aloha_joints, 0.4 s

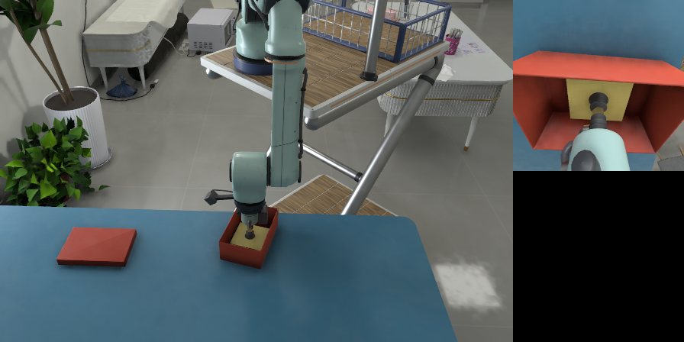R joints -53 66 -1 104 6 10 88, 617 279 20, 0 0 -100, -67 -74 0, 40. Camera 1114 842 778, -54 -59 -60, -74 68 0
[-0.918, 1.149, -0.023, 1.823, 0.113, 0.173, 1.530, 1.00]

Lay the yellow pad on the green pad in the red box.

[-0.920, 1.131, -0.025, 1.833, 0.115, 0.181, 1.530, 1.00]
